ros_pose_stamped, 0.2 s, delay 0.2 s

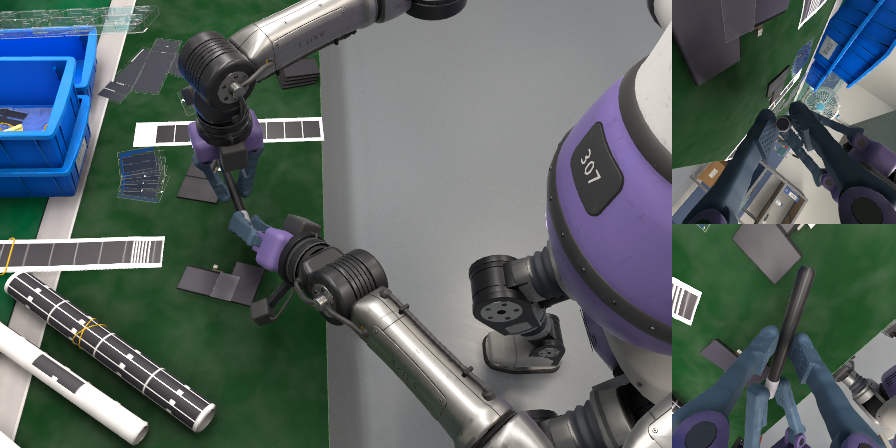R 644 -39 826, 0 -1 -100, -94 -33 0, 13. L 621 24 820, 60 -70 -39, 72 26 64, 13. Camera 546 536 1504, -5 -60 -80, -100 3 4
right_pose: {position: {x: 0.6444, y: -0.0392, z: 0.8262}, orientation: {x: 0.817, y: -0.577, z: 0.006, w: 0.005}}
right_gripper: {position: 0.0126}
left_pose: {position: {x: 0.6208, y: 0.0243, z: 0.8197}, orientation: {x: 0.608, y: 0.570, z: -0.024, w: 0.552}}
left_gripper: {position: 0.0129}

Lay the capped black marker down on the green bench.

right_pose: {position: {x: 0.6419, y: -0.0334, z: 0.8266}, orientation: {x: 0.819, y: -0.574, z: 0.001, w: 0.002}}
right_gripper: {position: 0.0033}
left_pose: {position: {x: 0.6156, y: 0.0335, z: 0.8205}, orientation: {x: 0.608, y: 0.569, z: -0.025, w: 0.554}}
left_gripper: {position: 0.0035}
